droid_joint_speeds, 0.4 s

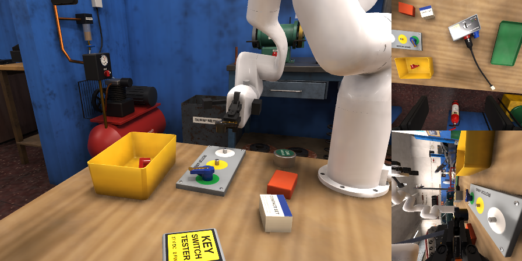R joints -44 33 -12 127 43 103 -84, 318 -423 91, 10 99 -12, 4 -12 -99, 9. L joints 34 11 8 85 -2 84 -138, 462 -17 339, 0 0 -100, 0 100 0, 89. Camera 227 232 290, 26 -91 -33, -96 -26 -3

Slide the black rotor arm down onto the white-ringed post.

[-0.05, 0.26, 0.01, -0.11, 0.00, -0.04, -0.04, 1.00, 0.00, 0.00, 0.00, 0.00, 0.00, 0.00, 0.00, 0.00]
